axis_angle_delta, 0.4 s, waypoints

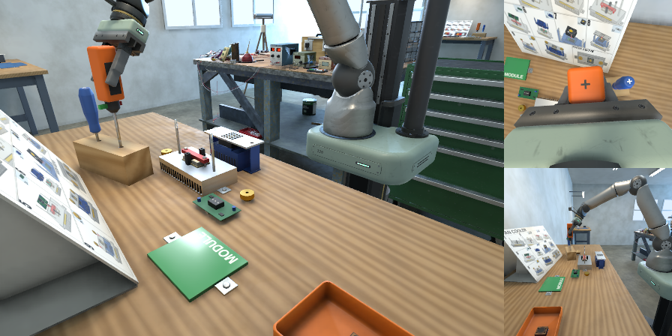R 646 -218 222, 57 13 -81, 22 -98 0, 42. Base. Camera 875 474 321, -61 -67 -42, -73 68 -2

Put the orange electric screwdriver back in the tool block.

position: -0.1 0.0 -4.6; gripper: 3.2
base: 0.0 0.0 0.0
